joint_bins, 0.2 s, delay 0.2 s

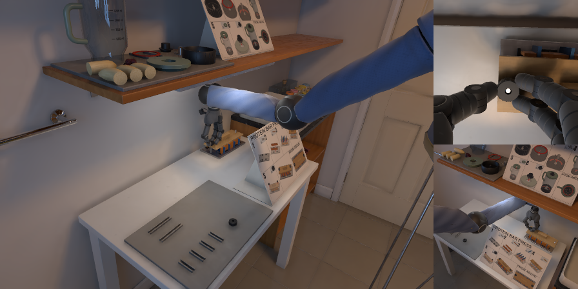R joints 42 16 25 44 62 -83 20, 835 -704 80, 1 -1 -100, -35 -94 1, 19, tips 0 -21 176, 15 21 178, -15 20 177. Torso joints 930. Base. Camera 443 531 732, 25 -85 -46, -95 -31 6

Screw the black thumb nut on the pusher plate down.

128 129 125 130 131 124 127 45 128 126 128 128 130 128 128 131 128 128 128 128 128
